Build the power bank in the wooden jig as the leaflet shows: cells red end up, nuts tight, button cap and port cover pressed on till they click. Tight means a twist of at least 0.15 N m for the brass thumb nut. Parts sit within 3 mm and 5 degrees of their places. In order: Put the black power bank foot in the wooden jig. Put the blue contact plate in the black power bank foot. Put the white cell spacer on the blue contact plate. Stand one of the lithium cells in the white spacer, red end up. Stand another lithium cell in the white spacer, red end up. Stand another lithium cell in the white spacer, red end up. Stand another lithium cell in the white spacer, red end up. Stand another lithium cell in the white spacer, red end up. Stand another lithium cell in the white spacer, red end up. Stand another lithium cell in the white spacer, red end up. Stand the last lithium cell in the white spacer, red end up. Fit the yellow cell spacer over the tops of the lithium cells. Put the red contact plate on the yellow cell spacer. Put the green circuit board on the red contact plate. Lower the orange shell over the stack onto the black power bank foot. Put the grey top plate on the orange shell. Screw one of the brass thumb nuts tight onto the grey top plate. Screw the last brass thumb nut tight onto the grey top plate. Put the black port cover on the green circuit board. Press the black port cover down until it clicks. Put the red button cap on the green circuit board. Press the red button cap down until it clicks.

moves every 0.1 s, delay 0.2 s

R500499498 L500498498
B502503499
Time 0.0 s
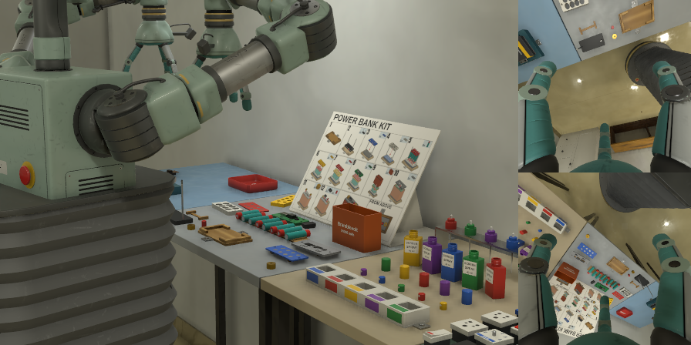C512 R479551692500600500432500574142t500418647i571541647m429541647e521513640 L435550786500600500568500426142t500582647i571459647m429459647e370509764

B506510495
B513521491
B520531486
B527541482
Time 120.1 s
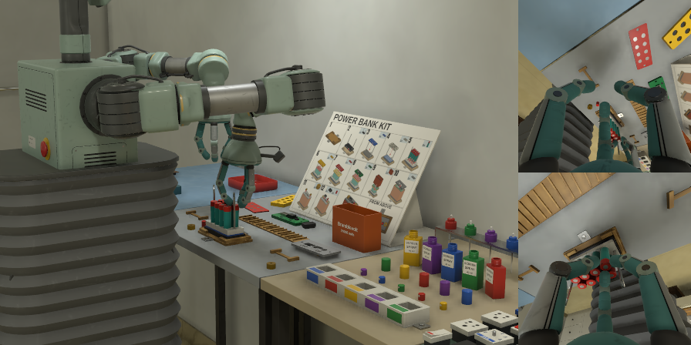C512 R486619756490599496458492410019t500483646i516508647m485509646e520547695 L469603822500600499585500552034t500525647i522488647m478488646e403545849

R504462492500501499500t500499500i500501500
R510457483500501498500
R523466465501500497500
R535479448502500496500
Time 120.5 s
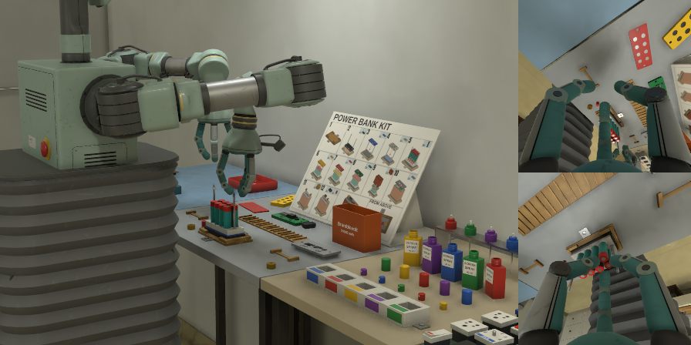C512 R486610754490599496457492410019t500483646i516509647m485509646e520542694 L469603822500600499585500552034t500525647i522488647m478488646e403545849

R543492435502500496500
R544497433502500496500
R541499436501500496500m499500500
R536499444501500496500
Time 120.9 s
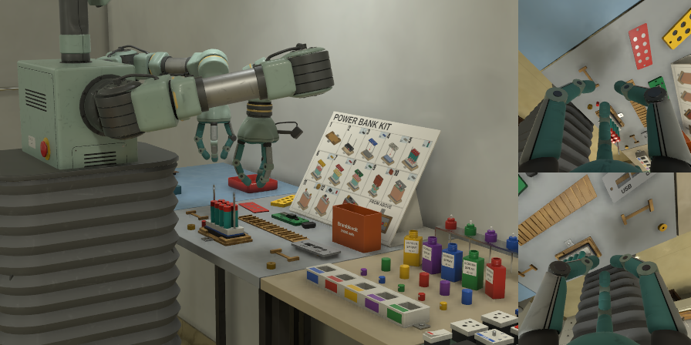C512 R501603734495600498457496410020t500482646i516509647m485509646e522535667 L469603822500600500585500552034t500525647i522488647m478488646e403545849

R528498456501500496500
R520498468
R511499482
hold
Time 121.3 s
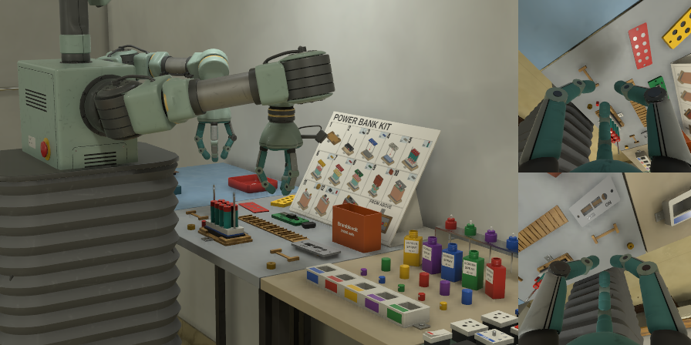C512 R512603718499600500457500410020t500482646i516509647m484509646e520535650 L469603822500600500585500552034t500525647i522488647m478488646e403545849

hold
hold
R499498500
hold
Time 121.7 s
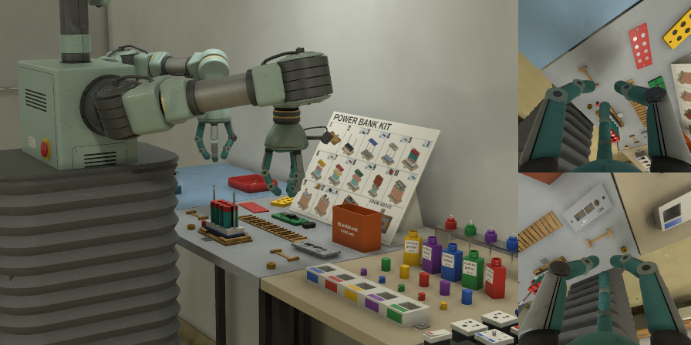C512 R514603715500600500457500410020t500482646i516509647m484509646e519535645 L469603822500600500585500552034t500525647i522488647m478488646e403545849

R499499500 L497499499 B500501498
R500499502500499500500 L495499500501499500500 B500502495
R500499504500498500500 L493499501500498500500 B501503491
R500498507500497500500 L490499503500497500500 B501504488
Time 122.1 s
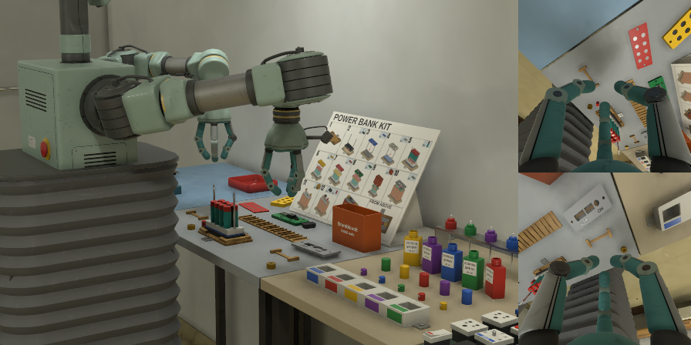C512 R514603714500600500456500410020t500482646i516509647m484509646e519535645 L469603821500600500585500552034t500525647i522488647m478488646e403545849

R501499508500496500500 L488499503500496500500 B501506484
R501499510500496500500 L486499503500496500500 B501507482
R500499511500495499500 L484498503500495500500 B502507479
R500498512500495499500 L483498504500495500500 B502508478
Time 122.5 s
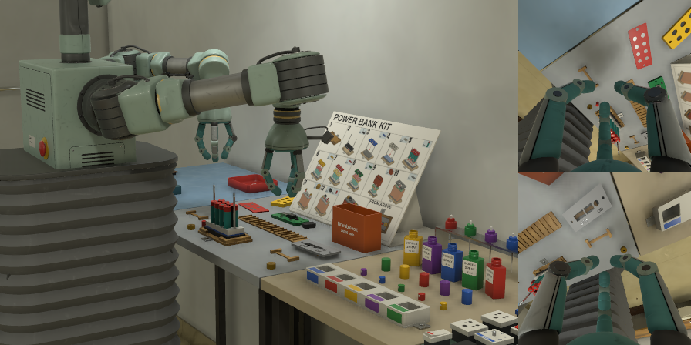C512 R514603714500600500457500410020t500482646i516509647m484509646e516535645 L469603822500600500585500552034t500525647i522488647m478488646e405546852

R502499512500495500500 L482499504500495500500 B502508476
R502499512500495500500 L482499504500495500500 B502508476
R501499513501495500500 L481499504500495500500 B502508476
R501499512501495500500 L482499502500495500500 B501508477
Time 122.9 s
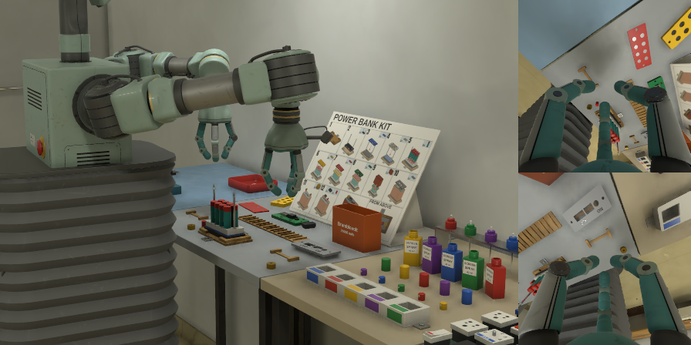C512 R514603714500600499456499410020t500482646i516509647m484509646e512534645 L469603822500600500585500552034t500525647i522488647m478488646e407546856

R501499511500495500500 L483499503500495500500 B501508479
R501499510500495500500 L484499502500495500500 B501507481
R501499508500496500500 L487498502500496500500 B501506484
R501499507500497500500 L490499502500497501500 B501505487
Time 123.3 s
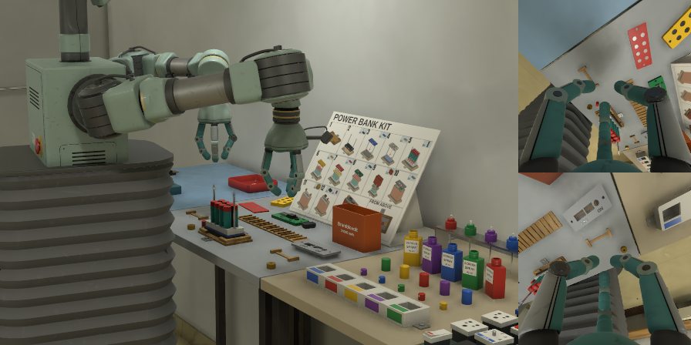C512 R514603714500600500456500410020t500482646i516509647m484509646e509534645 L469603822501600500585500552034t500525647i522488647m478488646e409547859

R500499504500498500500 L492498501 B501504490
R500499502 L495498500500499500500 B501502493
hold
hold
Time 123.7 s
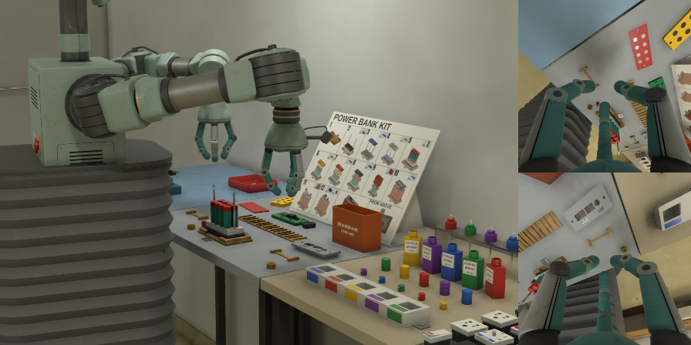C512 R514603715500600500457499410020t500482646i516509647m484509646e506534645 L469603822500600500585500552034t500525647i522488647m478488646e411547862

L499499498
hold
hold
hold
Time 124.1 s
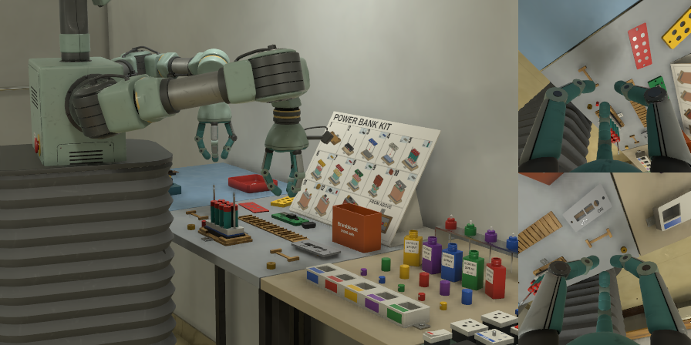C512 R514603714500600500456500410020t500482646i516509647m484509646e506534645 L469603822500600500585500552034t500525647i522488647m478488646e411547862

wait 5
Rt500499500
Rt500490504i508505503m492505504
Rt500470507i526515506m475515506
Rt500454504i544525503m457525503
Rt500448497i547527497m454527497
Rt500463494m466519494
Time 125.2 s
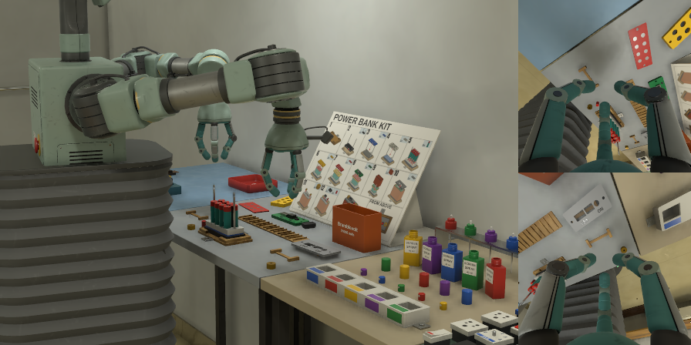C512 R514603715500600500456500410040t500471650i524514650m476514650e506534645 L469603822500600500585500552034t500525647i522488647m478488646e411547862

hold
Rt500493497
Rt500498499
Rt500505500i498499500m503499500 L501499500500501500500t500504500i503497500m497498500
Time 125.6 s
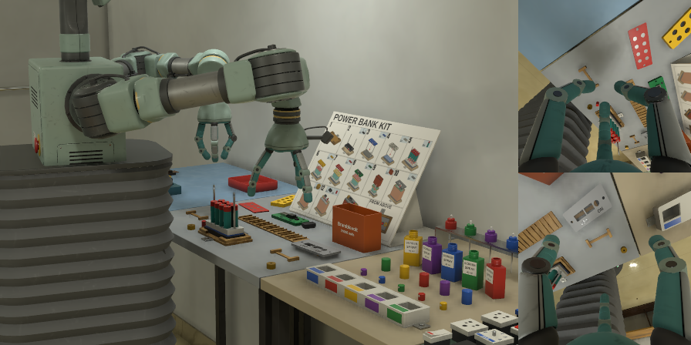C512 R514603715500600500456500410142t500420648i568540648m431539648e506534645 L469603822500600500585500552034t500525647i522488647m478488646e411547862

Rt500515500i491495500m510494500 L508504505500506500500t500512500i511493500m489494500
R501499500t500513500m510494500 L518510511500514500500t500520500i518489500m483490500
R509502505500504500500t500509499i492495499m509495499 L533518519500524500500t500517500m485491500
R520505512500508500500t500505499i492495499m509495499 L544524525500532500500
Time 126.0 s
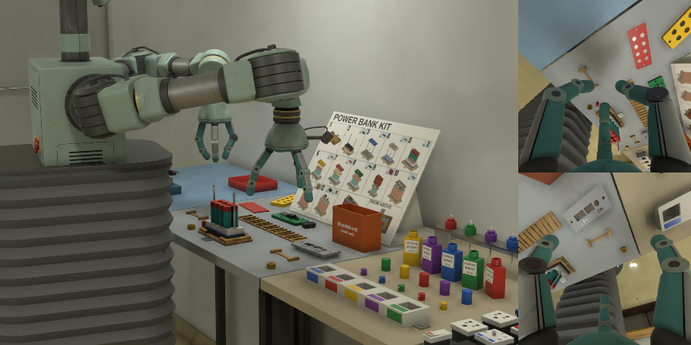C512 R514603715500600500456500410131t500428647i564537648m436537647e506534645 L471604823500600500587500549047t500532647i527484647m473485647e412547862

R535509522500514500500t500504500i492495500m510495500 L554529531501538500500
R547511529500519500500t500505500i491495500m510494500 L558532535501541499500
R556514535500523500500t500506500i490494500m510494500 L560533536501543499500
R560515537500525499500t500507500i491495500m504498500 L559533536500543499500
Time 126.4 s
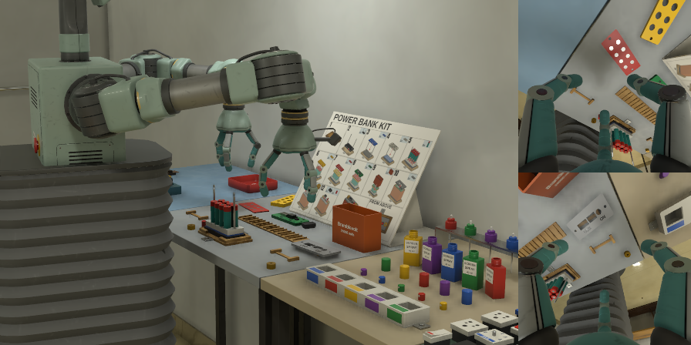C512 R520605718500600500449499414112t500435647i556532647m446531646e508535650 L484612830499600499598501518075t500546647i539477647m461478647e420549859

R558515536501524499500t500508500i496498500m504498500 L556531533501541499500
R552515532501522498500t500508500i497498500 L549529530501537499500
R540514524501516499500t500498500i497499500m504498500 L537524522501528499500
R527512516500511499500t500501500i491495499m509495499 L524519514501519499500
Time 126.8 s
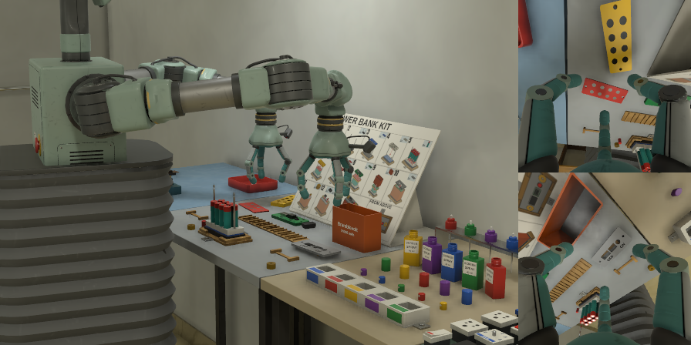C512 R541611731499600499427499432093t500443647i546526647m454527647e512541668 L505624843499600499594501466076t500546647i540477647m461477647e436553851

R513508507t500502500i499499500m501499500 L512511506
Rt500505500 L504503502500504499500
Rt500504500 L499499499500501499500
Rm498501500
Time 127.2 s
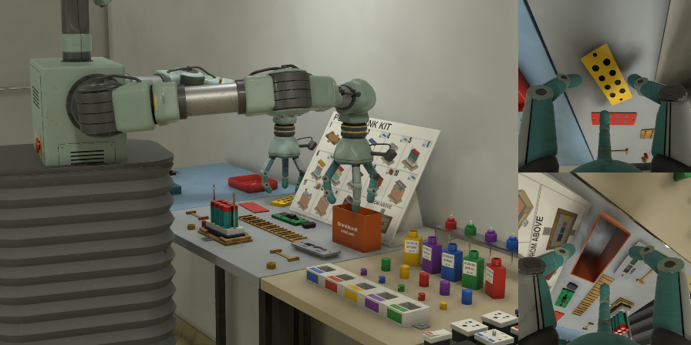C512 R553616739499600500417499445083t500445647i541524647m460523646e512546682 L516632850499600500581501442076t500546647i540477647m461477647e447558841

hold
L499500499
L499506499
L499514498
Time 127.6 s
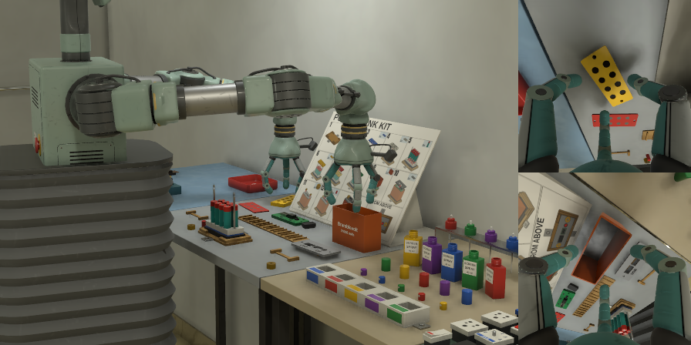C512 R553616739500600500417500445085t500449647i544525647m456525646e512546682 L516632850500600500581500441076t500546647i540477647m461477647e447559841

L498518498
L498517498
L498510499
hold
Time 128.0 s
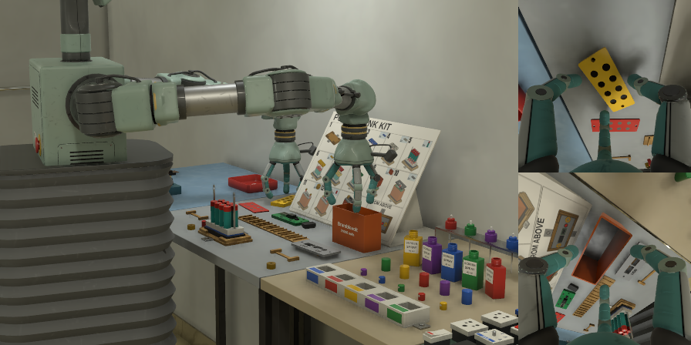C512 R553616739500600500417500445085t500449647i544525647m456525646e512546682 L517638850500600500581500441076t500546647i540477647m461477647e448562840

hold
Lt500496500i497503500m504502500
Lt500495500i496503500
Lt500495500
Lt500495500i496503500m504503500
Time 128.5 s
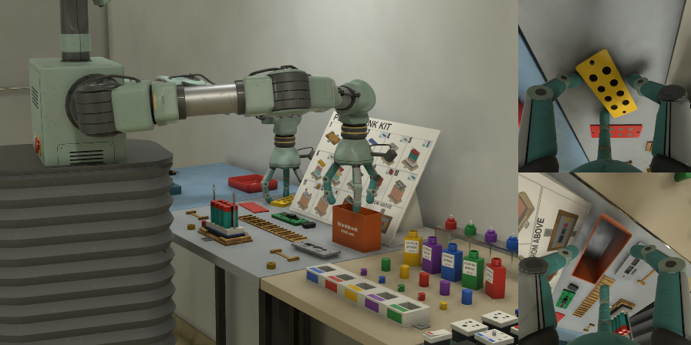C512 R553616739500600500417500445085t500449647i544525647m456525646e512546682 L517640850500600500581500441075t500545647i539477647m461477647e448563840

Lt500495500i496503500m504503500
Li495502500m504503500
Lt500500499i495503500m499500500
Lt500496499i496502499m504502499
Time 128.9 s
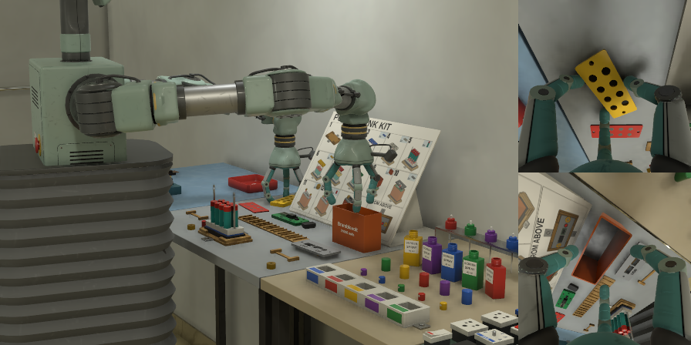C512 R553616739500600500417500445085t500449647i544525647m456525646e512546682 L517640850500600500581500441065t500539647i536479647m465480647e448563840

Lt500492498i493505498m508505498
Lt500491498m509506498
Lt500491498
Li495506499m504506499
Li496506499
